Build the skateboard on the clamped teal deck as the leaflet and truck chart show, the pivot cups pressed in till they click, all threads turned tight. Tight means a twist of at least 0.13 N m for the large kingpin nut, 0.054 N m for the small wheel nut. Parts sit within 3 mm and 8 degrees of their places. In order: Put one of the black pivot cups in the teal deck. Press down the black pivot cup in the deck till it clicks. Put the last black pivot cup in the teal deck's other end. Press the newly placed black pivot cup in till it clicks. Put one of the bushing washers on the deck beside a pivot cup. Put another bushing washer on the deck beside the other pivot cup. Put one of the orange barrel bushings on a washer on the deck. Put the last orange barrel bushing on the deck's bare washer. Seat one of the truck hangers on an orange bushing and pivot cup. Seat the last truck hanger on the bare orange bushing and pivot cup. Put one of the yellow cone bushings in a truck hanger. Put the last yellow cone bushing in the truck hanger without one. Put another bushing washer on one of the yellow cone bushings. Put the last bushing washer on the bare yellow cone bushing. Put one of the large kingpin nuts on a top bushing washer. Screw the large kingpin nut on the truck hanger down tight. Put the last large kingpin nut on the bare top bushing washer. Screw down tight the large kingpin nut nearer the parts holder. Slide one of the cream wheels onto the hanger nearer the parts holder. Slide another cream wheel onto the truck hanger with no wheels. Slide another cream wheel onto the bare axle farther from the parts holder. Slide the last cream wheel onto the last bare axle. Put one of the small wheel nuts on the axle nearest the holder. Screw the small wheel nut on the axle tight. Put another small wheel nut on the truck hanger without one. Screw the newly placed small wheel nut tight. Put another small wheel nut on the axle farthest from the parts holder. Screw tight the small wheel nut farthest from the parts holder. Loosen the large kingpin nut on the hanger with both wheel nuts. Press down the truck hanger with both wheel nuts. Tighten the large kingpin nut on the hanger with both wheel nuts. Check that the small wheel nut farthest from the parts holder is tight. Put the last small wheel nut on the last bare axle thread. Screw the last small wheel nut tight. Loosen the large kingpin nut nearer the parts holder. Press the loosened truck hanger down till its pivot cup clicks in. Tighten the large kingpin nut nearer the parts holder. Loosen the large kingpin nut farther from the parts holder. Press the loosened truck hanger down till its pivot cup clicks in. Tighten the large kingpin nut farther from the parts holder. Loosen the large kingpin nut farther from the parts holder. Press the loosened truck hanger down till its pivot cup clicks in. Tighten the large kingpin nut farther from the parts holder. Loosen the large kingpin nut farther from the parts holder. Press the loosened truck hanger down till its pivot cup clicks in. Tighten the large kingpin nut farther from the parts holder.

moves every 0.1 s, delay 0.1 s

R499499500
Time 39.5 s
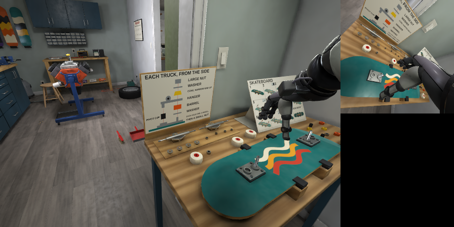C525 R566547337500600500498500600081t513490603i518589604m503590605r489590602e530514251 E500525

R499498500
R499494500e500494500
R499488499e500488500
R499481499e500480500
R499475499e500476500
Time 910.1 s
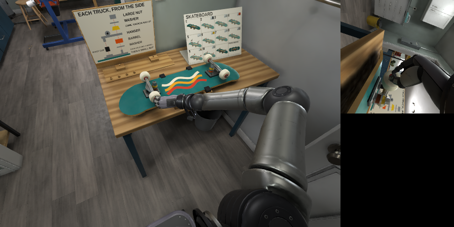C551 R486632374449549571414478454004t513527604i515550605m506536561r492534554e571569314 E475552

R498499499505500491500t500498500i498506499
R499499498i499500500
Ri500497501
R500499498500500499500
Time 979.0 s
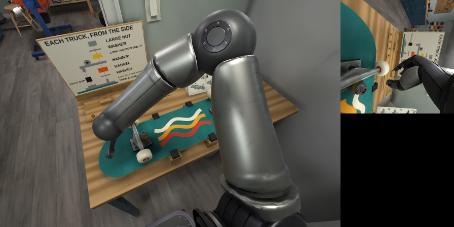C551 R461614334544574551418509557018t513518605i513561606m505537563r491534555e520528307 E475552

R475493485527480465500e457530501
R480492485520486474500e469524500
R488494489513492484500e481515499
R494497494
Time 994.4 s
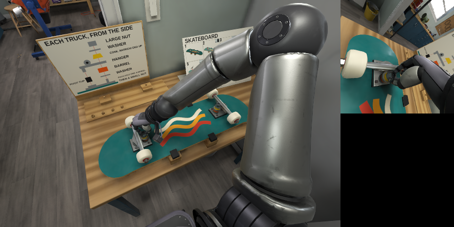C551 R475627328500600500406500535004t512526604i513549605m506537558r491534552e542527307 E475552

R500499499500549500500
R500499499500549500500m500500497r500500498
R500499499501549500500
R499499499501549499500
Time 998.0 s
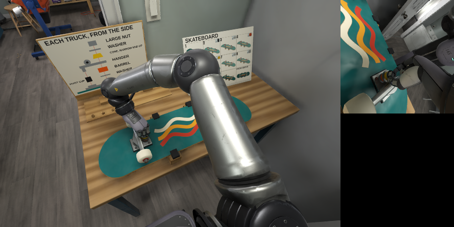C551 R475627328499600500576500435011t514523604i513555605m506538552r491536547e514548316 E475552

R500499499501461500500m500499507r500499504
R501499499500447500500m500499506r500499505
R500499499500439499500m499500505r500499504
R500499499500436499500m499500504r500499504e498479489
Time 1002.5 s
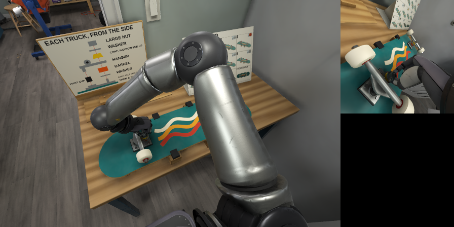C551 R475627328500600500587500548005t511527604i513550605m505537554r492535548e514538311 E475552

hold
hold
hold
R500499498500509500500t508528488r500501499
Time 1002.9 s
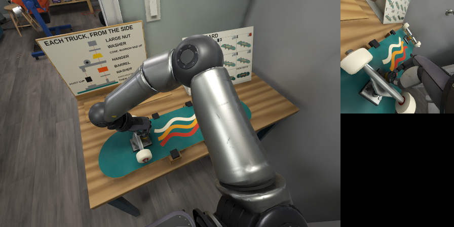C551 R475627328500600500592500539005t510527604i513550605m505538553r492535547e513539312 E475552

R500499498500518500500
R499499498500526500500
R499499499500527500500
R499499499500520500500
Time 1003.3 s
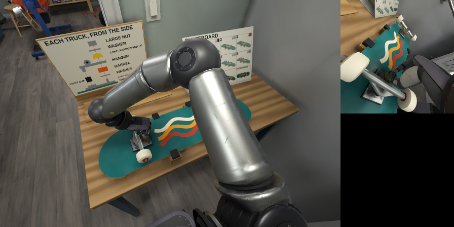C551 R475627328500600500598500520005t512527604i513550605m505538553r492536546e512541312 E475552

hold
hold
hold
hold
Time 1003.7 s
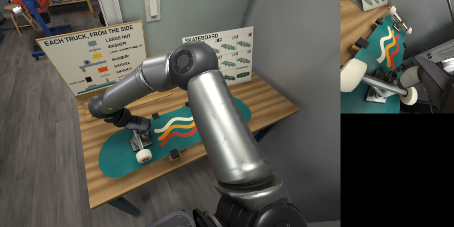C551 R475627328500600500600500507005t511526604i513550605m505538553r492536546e512542313 E475552

R499499499500509500500
R499499498500518500500
R499499499500525500500
R499499499500526500500t509529486i506474486
R499499499500519500500
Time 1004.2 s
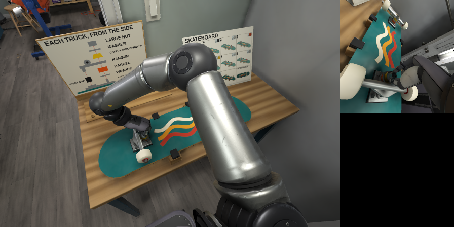C551 R475627328500600500600500492005t510526604i513550605m505538553r492536546e512544313 E475552

hold
hold
hold
hold
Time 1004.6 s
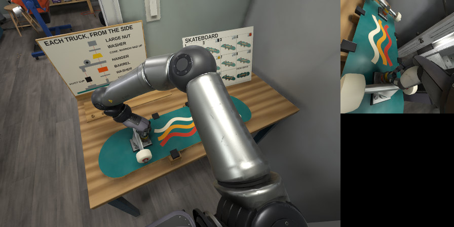C551 R475627328500600500597500476005t510527604i513550605m505538553r492536546e512545314 E475552

R498499498500507500500
R498499498500513500500
R498499498500518500500
R499499498500518500500
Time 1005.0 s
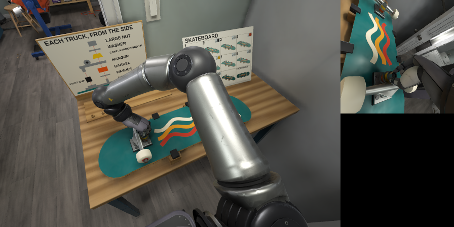C551 R475627328500600500595500468005t510527604i513550605m505538553r492536546e512546314 E475552

R499499498500514500500
Rt512528487i506474487
hold
hold
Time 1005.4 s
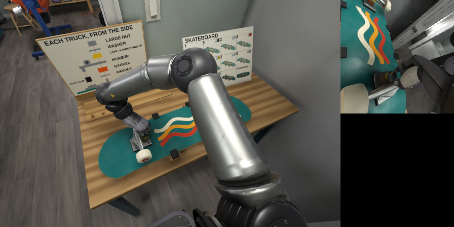C551 R475627328500600500589500455005t508527603i513550605m505538553r492536546e513547315 E475552

R498499498500504500500t513529486
R498499498500508500500
R498499498500512500500
R498499498500512500500
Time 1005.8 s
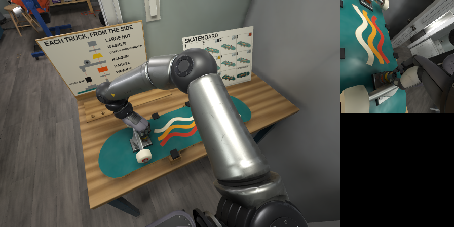C551 R475627328500600500587500451005t509527603i513550605m505538553r492536546e513547315 E475552

R498499498500509500500t514529486
hold
hold
hold
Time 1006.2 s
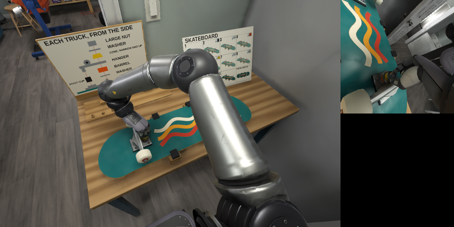C551 R475627328500600500583500444005t509527604i513550605m505538553r492536546e513548316 E475552

R498499499500505500500
R498499499500508500500t515529486
R498499499500510500500
R498499498500510500500
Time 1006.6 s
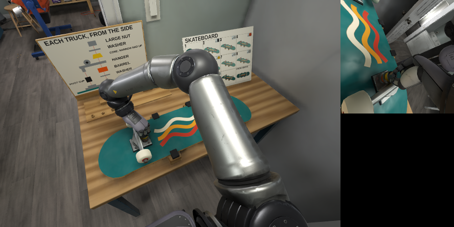C551 R475627328500600500580500440005t509527604i513550605m505538553r492536546e513548316 E475552

R498499498500508500500
hold
Rt516529485i505475487
hold
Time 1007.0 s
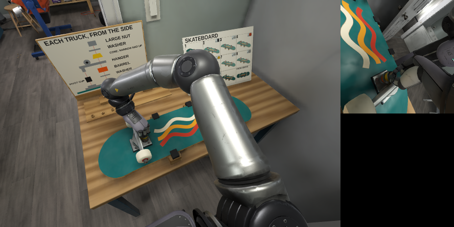C551 R475627328500600500575500434005t509527604i513550605m505538553r492536546e514548316 E475552

hold
hold
R499499499501504500500t516529485i505474486
R499499499501508500500
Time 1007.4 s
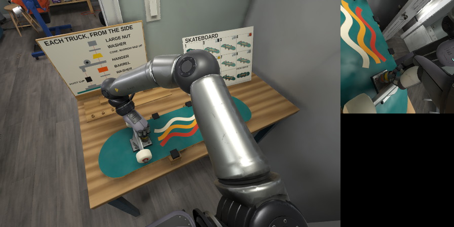C551 R475627328500600499575500434005t510527603i515551605m505538553r492536546e514548316 E475552

R499499499500511500500
R498499499500511500500i505475488
R498499499500508500500
hold
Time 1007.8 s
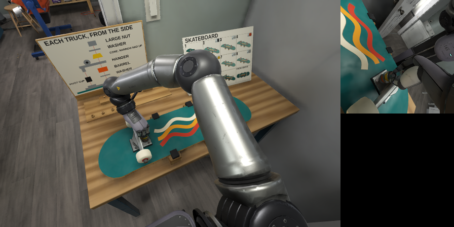C551 R475627328500600500568500427005t510527604i513551605m505538553r492536546e515549317 E475552

hold
hold
R499498499500497500500t510516495i502486495
R498498499500493500500t501500500i500499500
R498498499500489500500t500498500i500501500
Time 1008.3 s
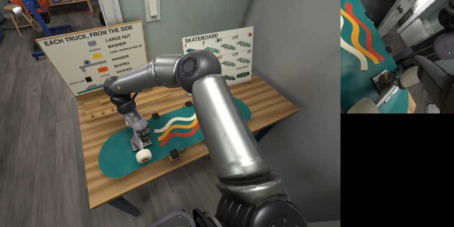C551 R475627328500600500567500426005t510527604i514551605m505538553r492536546e515549317 E475552

R499499499500487500500t500497500i499503500
R499499499500486500500t500496500i499503500
R499499499500483500500t501494500i499505499m500499502r500499502
R500499499500468500500t502496500i499505499m500500505r500498505e491491493
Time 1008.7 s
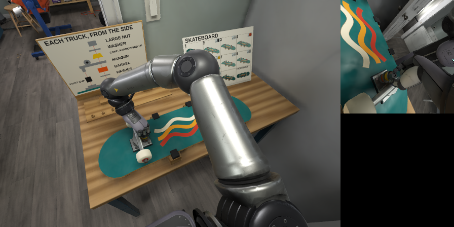C551 R475627328500600500577500436010t509524604i514555606m505538553r492536546e514548316 E475552

R500499499500451500500t502497501m500500505r500498507
R500499499501438500500i500501500m500500505
R500499499500433500500t502500501m500500504r500500504
R500498499500432500500m500499503
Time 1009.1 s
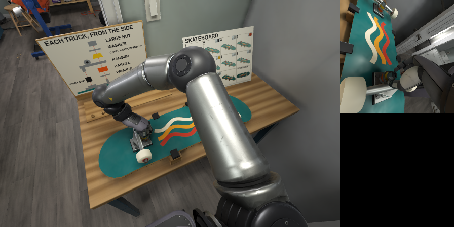C551 R475627328500600500598500478016t511519604i513559605m505537558r492534553e512545314 E475552

R500498499500432500500m500500503r500500502
R500499499500432500500
R500499499500431500500
R500499499500431500500
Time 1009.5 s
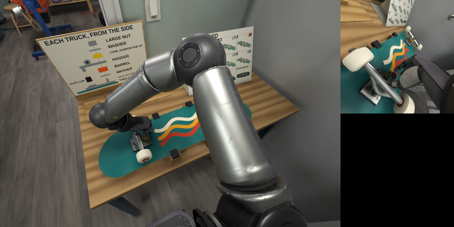C551 R475627329500600499584501553015t513520605i513559605m505537562r492534555e515538311 E475552

R500499499500431500500
R499499499500431500500
R499499498501435500500
R499499498501453500500
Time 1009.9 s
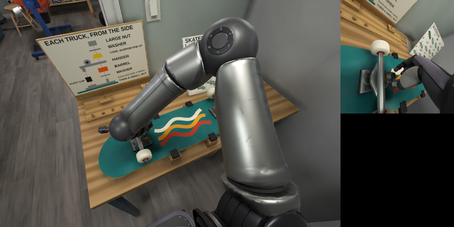C551 R475627329500600499521501598015t513520605i513559605m505537562r492534555e526532311 E475552

hold
R499500499500491500500
hold
hold
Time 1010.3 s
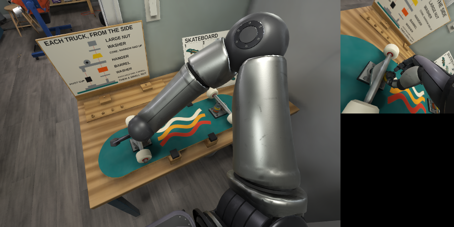C551 R475627328500600500479500598015t513520605i513559605m505537562r492534555e534530310 E475552

hold
R500500499500501500500t500506499i500497500
R500500500500502500500
R500501500500502500500t500506500i500496501
R499500500500502500500i500496500
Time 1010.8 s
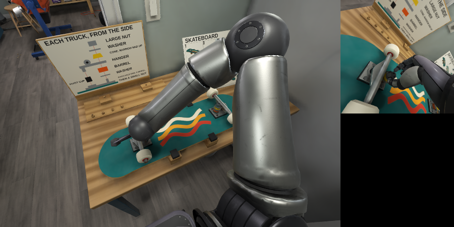C551 R475627328500600500480500598011t513524604i513557605m505537562r492534555e534531311 E475552

R499500499500502500500t500498500i500496500
R499500499500504500500i500494500
R500500499500513500500
R500500499500523500500i500495500
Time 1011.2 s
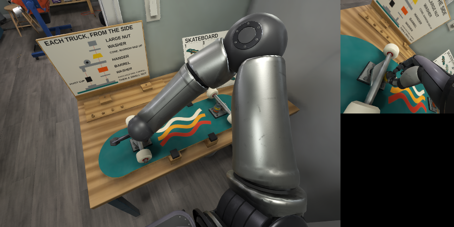C551 R475627329500600500483500598009t513523605i513552606m505537562r492534555e533531311 E475552

R500499499500532500500t501507499i501493498
R499499498500535500500t502519494i503483492m500500498r500500498
R500499498500527500500t503528489i505475486m500500497
Rt504525491i504478489r500500497
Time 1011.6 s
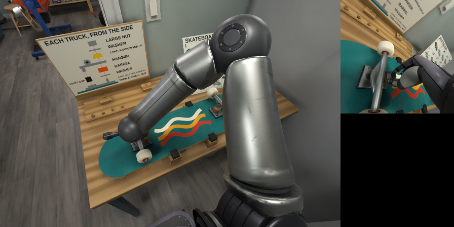C551 R475627329500600499513501599007t512524604i513550606m505537562r492534555e527531310 E475552

Rt506519494i503482492m500500497
Rt507522492i503480491m500500497r500500498
R500499498t508525490i503477489r500500498
Rt507523491i502478489m500500497r500500498
